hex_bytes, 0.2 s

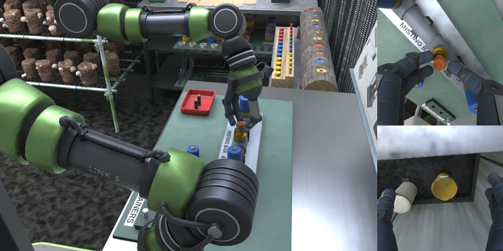R -42 529 294, 0 100 0, 98 0 -21, 126, tips 0 -75 146, 12 74 147, -12 74 147. L 106 497 703, -2 100 3, 52 4 -85, 20, tips 0 20 145, 12 -18 147, -12 -17 147. Base. Camera 617, -2 58 81, 100 4 0

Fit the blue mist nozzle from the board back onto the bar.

800800800800800800000800800800800800800800800800800800800800800800CEA800800800800800800800800800800800800
